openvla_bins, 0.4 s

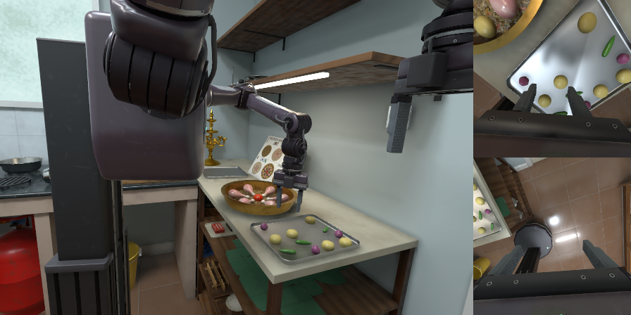R 253 -8 300, -5 98 19, 16 19 -97, 110. L 180 168 812, -5 98 19, 90 13 -41, 56. Base. Camera 410, 5 -98 -19

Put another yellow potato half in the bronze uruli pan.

128 128 127 128 128 128 255 138 155 114 128 128 128 129 128 128 128
